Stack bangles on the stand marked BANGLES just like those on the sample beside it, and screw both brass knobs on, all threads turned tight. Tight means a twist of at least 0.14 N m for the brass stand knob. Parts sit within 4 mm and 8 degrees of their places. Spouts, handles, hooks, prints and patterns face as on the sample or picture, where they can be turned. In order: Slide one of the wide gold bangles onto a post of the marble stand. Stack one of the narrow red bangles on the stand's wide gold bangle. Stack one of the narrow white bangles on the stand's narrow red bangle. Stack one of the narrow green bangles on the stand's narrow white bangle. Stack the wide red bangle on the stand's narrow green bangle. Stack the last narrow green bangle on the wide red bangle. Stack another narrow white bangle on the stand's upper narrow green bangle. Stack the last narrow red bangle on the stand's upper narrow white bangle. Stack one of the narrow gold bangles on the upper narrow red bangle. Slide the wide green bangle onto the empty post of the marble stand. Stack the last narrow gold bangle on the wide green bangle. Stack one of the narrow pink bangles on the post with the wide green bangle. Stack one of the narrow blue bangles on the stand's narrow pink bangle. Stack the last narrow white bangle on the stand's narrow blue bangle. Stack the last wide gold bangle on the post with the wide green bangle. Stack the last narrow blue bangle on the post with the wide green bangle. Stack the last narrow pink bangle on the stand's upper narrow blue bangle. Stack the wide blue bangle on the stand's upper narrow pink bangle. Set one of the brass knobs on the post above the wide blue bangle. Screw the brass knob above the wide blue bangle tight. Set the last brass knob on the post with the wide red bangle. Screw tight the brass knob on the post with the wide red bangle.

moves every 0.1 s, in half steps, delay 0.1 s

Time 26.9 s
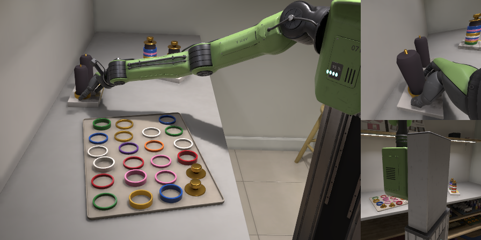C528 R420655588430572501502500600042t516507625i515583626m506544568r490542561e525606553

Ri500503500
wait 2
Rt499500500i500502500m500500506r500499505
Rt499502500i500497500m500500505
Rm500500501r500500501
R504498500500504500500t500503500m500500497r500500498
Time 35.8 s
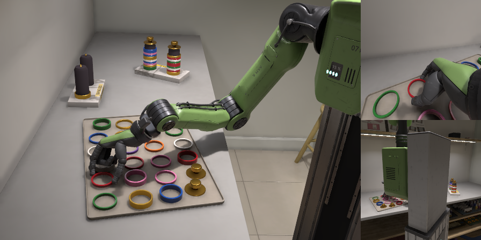C528 R458659466475582448410500544038t515509625i515580626m506544572r490540563e549639526

R495438540500520498500
R496436560500526500500
R499436572500530500500
R503442570500532500500
R505448562500530500500t501503500m500500499
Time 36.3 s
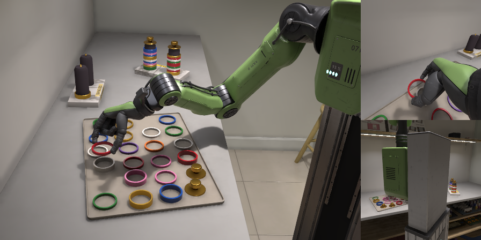C528 R458641480463582455423500564038t515509625i515580626m506544572r490540563e543633534

R503462546502522500500
R500476530502514500500
R499488516500508500500
hold
hold
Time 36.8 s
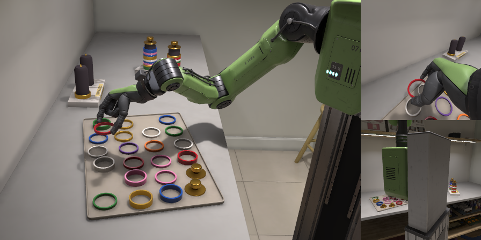C528 R458633490457582462434500575037t516509625i515580626m506544571r490540563e538628540

hold
B500500503
B500500512
B500500525
B500500538
R500500496 B500500549
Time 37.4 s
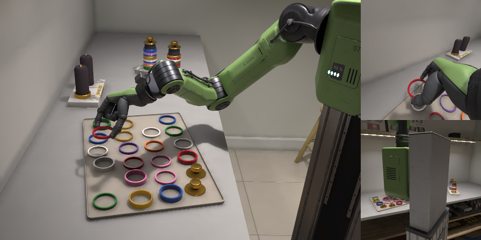C528 R458633481459582459430500571037t516509625i515580626m506544571r490540563e537628537

B500500558
B500500565
B500500571
R502500498 B500500574
B500500575
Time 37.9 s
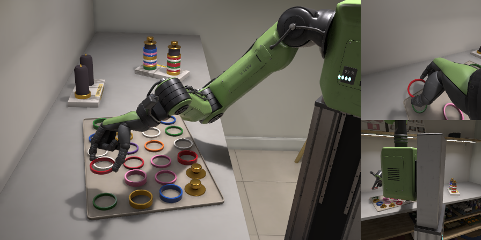C528 R465633441470582451415500552037t516509625i515580626m506544571r490540563e528628515

B500500573
R500498500 B500500570
B500500564
B500500556
B500500545
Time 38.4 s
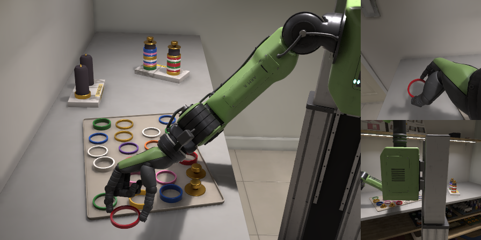C528 R483633400484582445404500528037t516509625i515580626m506544571r490540563e525628488

B500500534
R499500502 B500500522
B499500509
R501500503 B491500501
R501500503 B477500499
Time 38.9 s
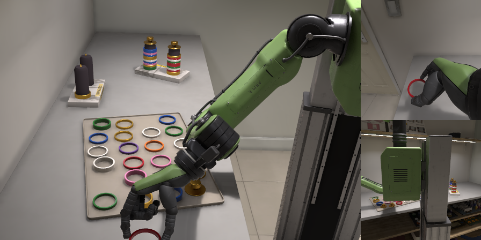C528 R492633387489582443402500519037t516509625i515580626m506544571r490540563e525628476

B463500500
B456500500
B459500500
B471500500
B487500499
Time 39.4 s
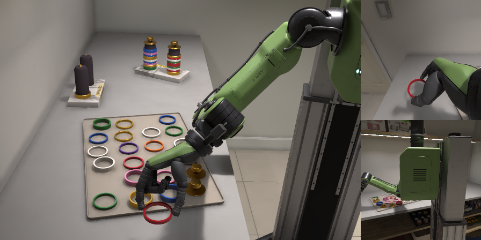C528 R497633408489581443402500519037t516509625i515580626m506544571r490540563e530628495

B500500492
B505500478
B507500462
R499498506 B508500449
B509500439
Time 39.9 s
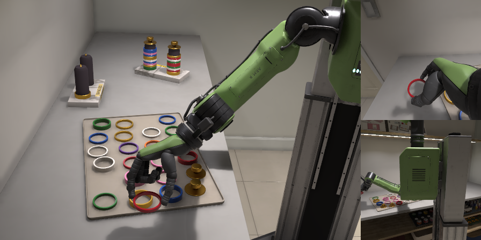C528 R489633418484582444404500527037t516509625i515580626m506544571r490540563e530628502

R500502500500500500500 B510499432
R500500500 B511499430
B511499432
B510499437
B509500445
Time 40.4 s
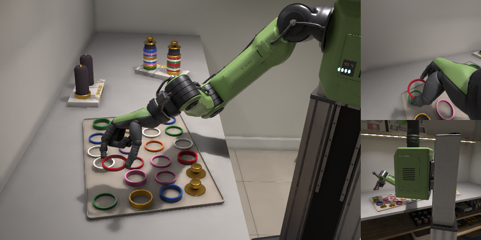C528 R468633453470582450414500551037t516509625i515580626m506544571r490540563e529628523

B507500456
R500500498 B505500470
B502500485
R500498498
R502498498
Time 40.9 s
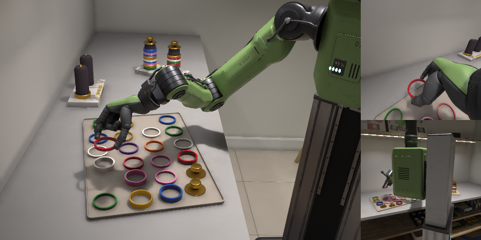C528 R461634470465582454421500561037t516509625i515580626m506544571r490540563e531628535

hold
hold
hold
R492498513500506500500
R485496528502514498500
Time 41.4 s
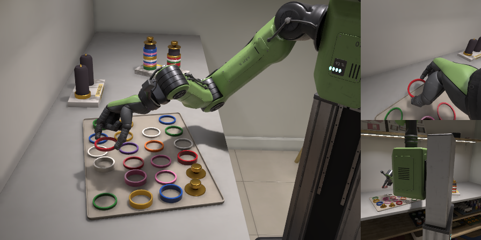C528 R461633470465582454421500561037t516509625i515580626m506544571r490540563e531628535

R476492546502524498500
R469490559502532498500
R466490566502536498500
R466488568502536500500
R466488568502538500500
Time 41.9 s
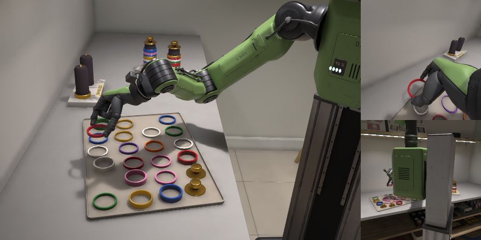C528 R453631485455583466440500580037t516509625i515580626m506544571r490540563e526623538

R466488568502538500500
R467488571502538500500
R467488573502538500500
R469486573502538500500
R469486575502536502500
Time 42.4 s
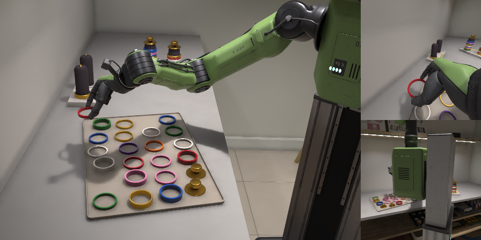C528 R444628505447583485472499596037t516509625i515580626m506544571r490540563e521616541

R469486577502536502500
R470488581502538500500
R469486587502538500500
R467484591502536500500
R468482597502534502500
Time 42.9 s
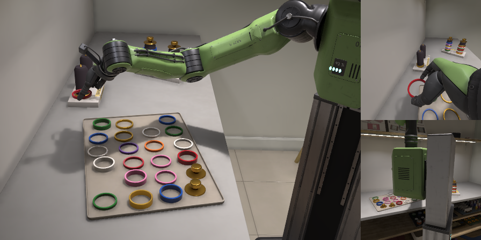C528 R435625528444583506507498600037t516509625i515580626m506544571r490540563e516608543

R470484599502532502500
R470484601502530502500
R472484603500526502500
R474486604500522502500
R478488602500516502500
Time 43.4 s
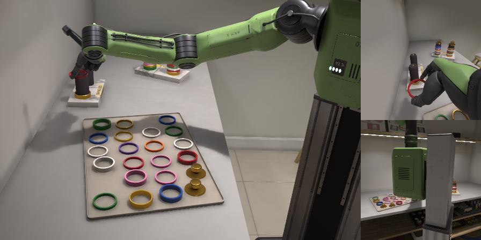C528 R426620556447582522535498594037t516509625i515580626m506544571r490540563e511598545

R480492600500512502500
R483496595500510504500
R487500571500506504500
R492500547500502502500
R497500522
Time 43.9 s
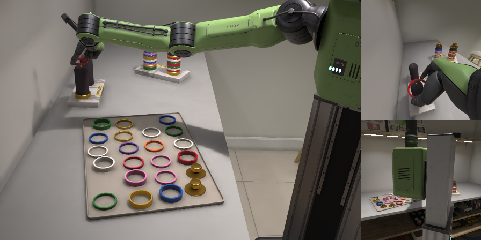C528 R421619580448582526544500590037t516509625i515580626m506544571r490540563e509589548

R499500506
hold
hold
hold
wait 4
R501504512
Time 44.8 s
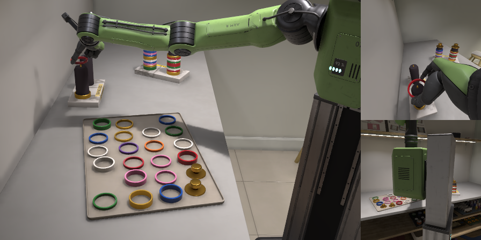C528 R421620582448581526544500590037t516509625i515580626m506544571r490540563e509588548

R499512526
R499520526
R500526516
R499526506
R500522502
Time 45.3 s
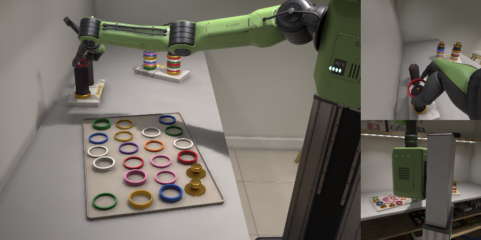C528 R421625587448581526544500590037t516509625i515580626m506544571r490540563e509588548

R502520500500500502500
R502520498502502504500
R502522498503502506500
R500526498503502508500
R500536498503500508500
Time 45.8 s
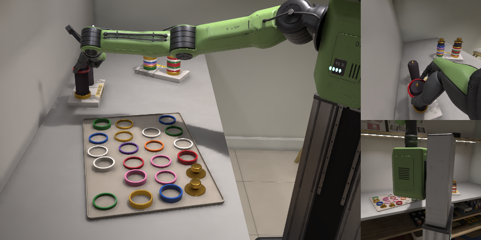C528 R421631587445579528545500589037t516509625i515580626m506544571r490540563e510591548

R502546498503498506500
R502550500502494502500
R502552500500492500500
R502552502500492500500
R500550502500490500500
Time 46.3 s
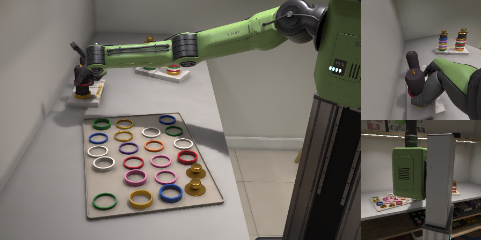C528 R421644587441577526541500591037t516509625i515580626m506544571r490540563e512597547

R500540500500490500500
R500526500500494500500
R502512500
hold
hold
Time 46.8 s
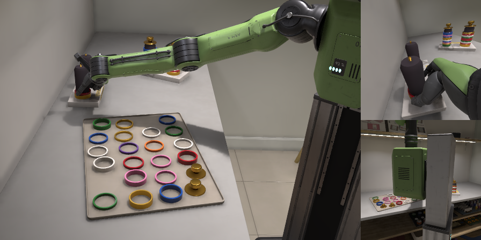C528 R421652587440577523536500593037t516509625i515580626m506544571r490540563e513600547

Rt501502500
Rt500501500i500499500
Rt500499500i500501500
Rt500498500i500502500
Rt500496500i500504500
Rt500495500i500505500
Rt499498500i500506500m500500502r500500501
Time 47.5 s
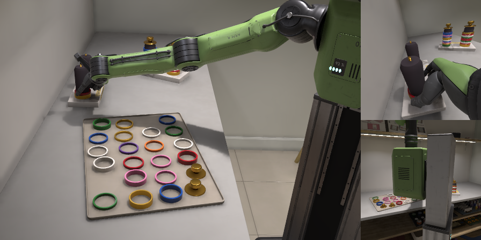C528 R421652587440577523536500593042t516506625i515583626m506544571r490540563e513600547

Rr500500502
Rm500500503
hold
Rr500500501
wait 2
R506494497500506500500t500499500
R513486493500512500500t500500499m500500499r500500499
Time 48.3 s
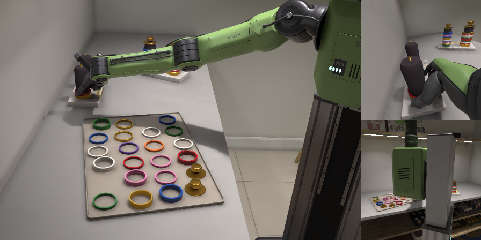C528 R421652587440577523536500593046t515505625i515588626m506544574r490540566e513600547

R517480490500518500500t500499500i500501500m500499500r499500500
R524476489500520500500t500501500i500499500m500500499r500500499
R526474487500522500500m500500501r500500501
R528474487502522500500t500502500i500499500m500500499r501500500
R529474479506514497500t500502500r500500499
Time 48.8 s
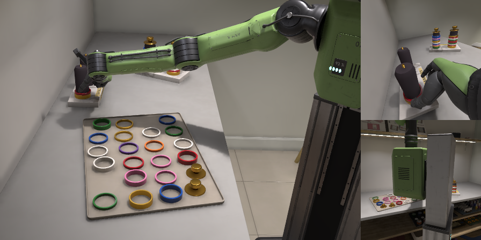C528 R426647585444577531549500587046t515505625i515588626m506543573r490540565e513600547

R530476465511504491500t500502500m500500498r500500498
R529484445513490490500m500500498r500500498
R529492427514478488500m500500501r500500501
R530498415511472489500i500499500m500500501r500500501
R529502411509468493500m500500499r500501500
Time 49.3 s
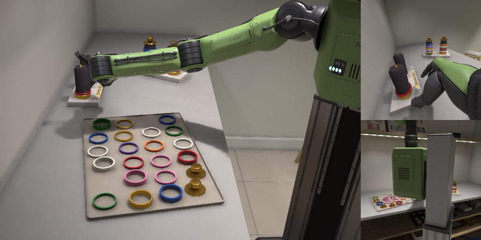C528 R434641573449576540549487586043t515507625i515587626m506543572r490540564e517603551

R527506413504466497500t500501500r500500498
R526506417502464498500m500500502r500500501
R526506418500464498500t500501500m500500501r500500501
R525504422498464500500t500498500i500501500m500500502r500500502
R525504424496464500500
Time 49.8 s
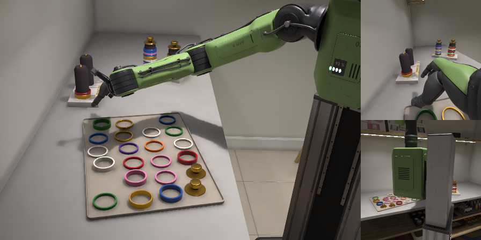C528 R442642549441577526518482597042t515508625i515586626m506543573r490540565e524608557

R525504426494466499500
R525504426494466501500
R525504428492464501500
R526504431492466501500
R528504431490466501500
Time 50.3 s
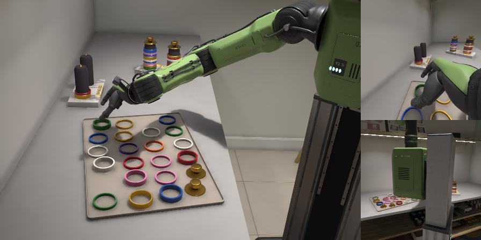C528 R449643529436577501486486598044t515506625i515587626m506543574r490540566e528610561

R528506431490466503500
R528508435488466501500
R525512441488468501500
R522518448488472499500
R517522462492478497500
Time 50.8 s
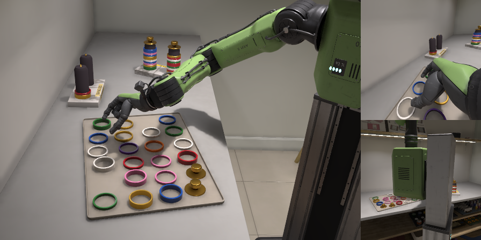C528 R456645510439575474456495590044t515506625i515587626m506543574r490540566e532610565

R509522479494484497500
R503514490
hold
hold
hold
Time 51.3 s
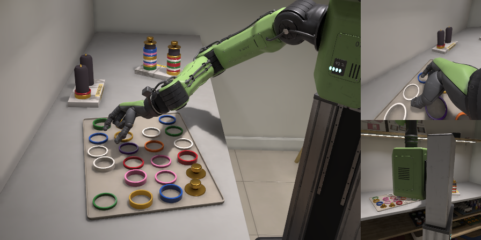C528 R459649504444574463445500584044t515506625i515587626m506543574r490540566e534612566

hold
R487504494500496500500
R471510488500492500500
R463518486500488500500
R461524485500484500500
R471526490500484500500
